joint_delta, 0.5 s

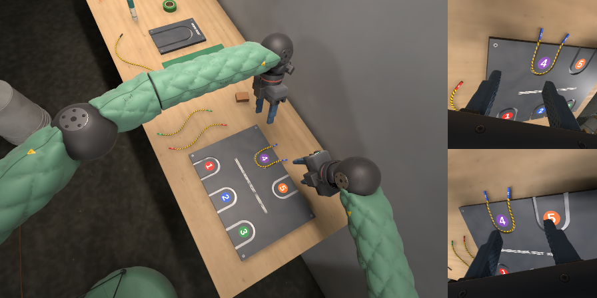R joints 48 69 -38 110 -96 83 -102, 744 -461 126, 27 26 -92, -65 -66 -38, 55. L joints 90 -16 -91 29 -67 97 -1, 897 -308 127, -36 -16 -92, -66 -65 37, 55. Torso joints 639. Camera 452 -245 784, 40 4 -92, 29 -95 9

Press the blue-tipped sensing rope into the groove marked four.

R449465501488468379493445 L445534533587525417537445
